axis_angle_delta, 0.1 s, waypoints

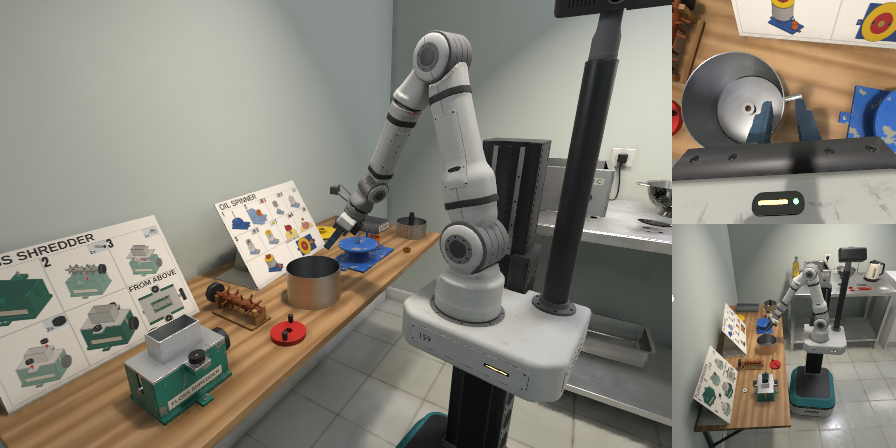R 64 -435 147, 25 -54 -80, -90 -43 0, 26. Base. Camera 801 279 542, -69 -65 -31, -68 73 -2

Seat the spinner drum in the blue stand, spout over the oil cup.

position: 1.4 -1.5 -2.0; rotation: 0.99 -0.01 -0.12 0.1
base: 0.0 0.0 0.0
